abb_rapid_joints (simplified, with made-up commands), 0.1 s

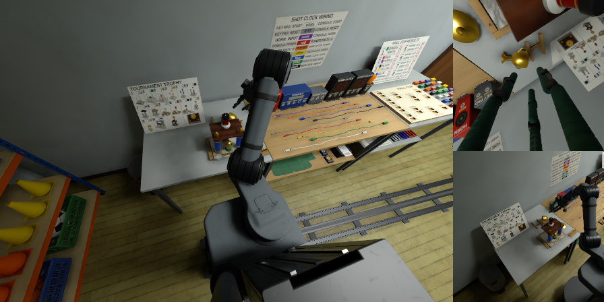R joints -6 42 32 100 37 47 -98, 678 -136 973, 52 23 -82, -27 96 10, 53. Torso joints 742. Base. Head -17 56. Camera 8 148 1564, 53 -16 -83, -29 -96 0
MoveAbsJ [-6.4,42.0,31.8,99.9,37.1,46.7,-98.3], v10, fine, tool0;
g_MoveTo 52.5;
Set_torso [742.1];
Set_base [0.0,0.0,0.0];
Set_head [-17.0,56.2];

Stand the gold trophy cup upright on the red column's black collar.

MoveAbsJ [-6.7,41.6,38.6,98.0,37.2,39.6,-100.1], v300, fine, tool0;
g_MoveTo 37.7;
